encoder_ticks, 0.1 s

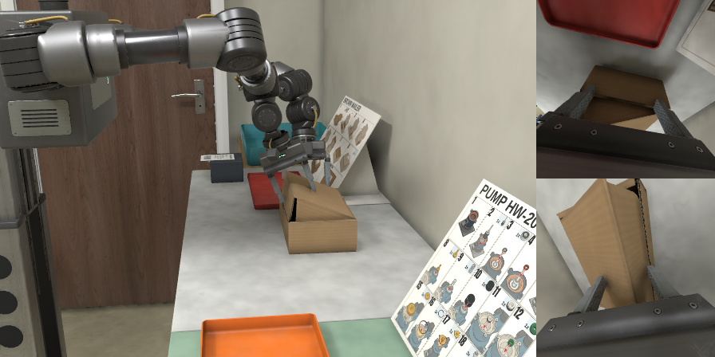R joints 96 -5 -120 82 -60 -11 89, 585 -2 115, 35 0 -94, -94 2 -35, 73. L joints 88 18 -115 65 -47 24 53, 631 129 89, -1 -39 -92, 100 -2 0, 104. Torso joints 784. Base. Camera 402 -1291 536, 8 96 -28, 100 -9 -2
3138,1994,687,2985,1361,1924,3066,73,3049,2255,736,2788,1513,2317,2653,104,784,0,0,2048

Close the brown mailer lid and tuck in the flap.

3125,1982,680,2894,1363,2066,3000,73,3043,2252,732,2787,1517,2307,2651,105,783,0,0,2048
